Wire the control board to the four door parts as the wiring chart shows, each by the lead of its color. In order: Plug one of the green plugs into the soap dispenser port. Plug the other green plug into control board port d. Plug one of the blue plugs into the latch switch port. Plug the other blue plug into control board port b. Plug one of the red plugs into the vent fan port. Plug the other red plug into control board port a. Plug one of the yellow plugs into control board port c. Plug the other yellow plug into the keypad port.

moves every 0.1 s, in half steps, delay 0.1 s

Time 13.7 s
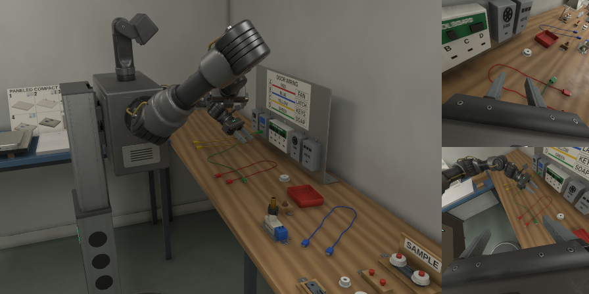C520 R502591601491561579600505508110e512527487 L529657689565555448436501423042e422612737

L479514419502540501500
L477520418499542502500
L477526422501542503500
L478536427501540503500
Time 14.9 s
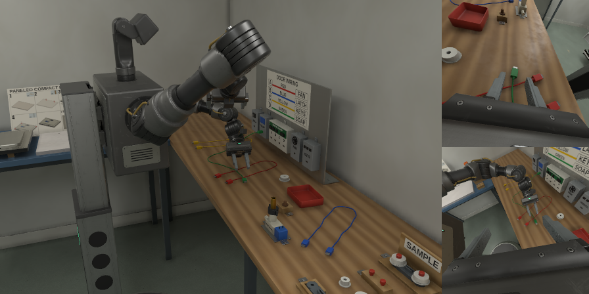C520 R502591601491561579600505508110e512527487 L520675653512557419401500485042e451615722

L500500500
hold
hold
L503512484
L504524467500498500500
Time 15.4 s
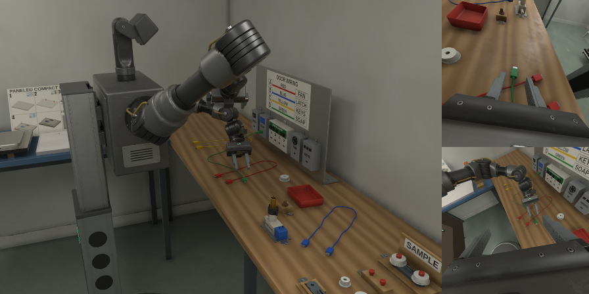C520 R502591601491561579600505508110e512527487 L520675653512558419401500485042e452614721

L505530459
L505528465
L503528473
L501524483
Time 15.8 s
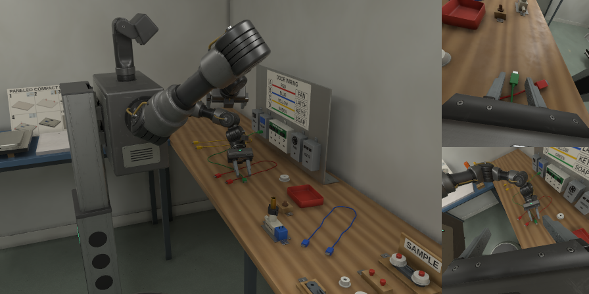C520 R502591601491561579600505508110e512527487 L521681645513558419401500484042e454618718

L501514492
hold
L500500500
L500500500500498500460
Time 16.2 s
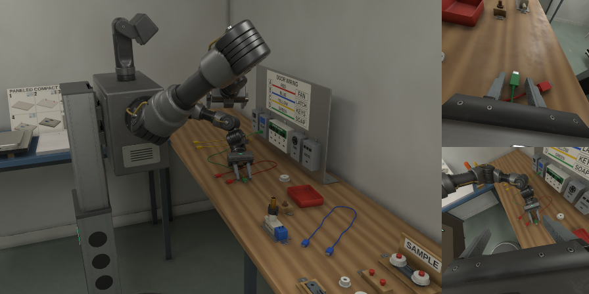C520 R502591601491561579600505508110e512527487 L522684644513558419401500484042e455621716

L500500500500498500460
L500500500500500500460
hold
hold
hold
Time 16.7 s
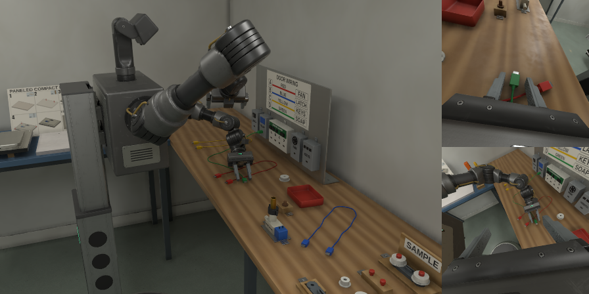C520 R502591601491561579600505508110e512527487 L522684644513558419401500484042e455621716

L500500500500500500465
hold
hold
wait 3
L499476502
